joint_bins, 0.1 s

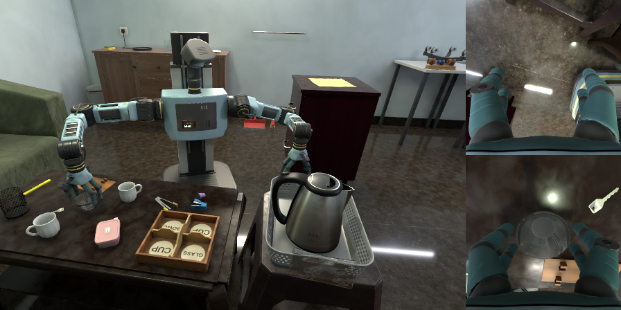R joints 101 94 -106 105 -92 86 -56, 381 -484 469, 0 0 -100, -40 -92 0, 87, tips 19 -52 131, 19 51 131, -19 51 131, -19 -52 131. L joints -28 71 32 116 76 -99 106, 354 445 464, 0 0 -100, 0 -100 0, 112, tips 19 66 131, 19 -66 131, -19 -66 131, -19 66 131. Torso joints 233. Base. Camera 1305 -96 1117, -86 20 -47, 22 98 2

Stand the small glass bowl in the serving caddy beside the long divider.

128 128 128 128 128 128 128 199 128 128 128 128 128 128 128 128 128 128 128 128 128 128 128 128 128 128 128 255 128 128 128 128 128 128 128 128 128 128 128 128 128 128 128 128
